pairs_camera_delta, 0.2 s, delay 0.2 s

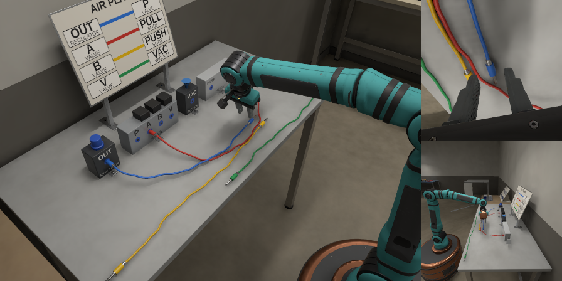R 124 -102 1214, 19 52 83, -80 -41 44, 33. Camera 1697, -1 -72 -69

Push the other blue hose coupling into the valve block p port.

position x=+5 y=+0 z=+7 rotation rx=-0.1 ry=+0.1 rz=+0.0
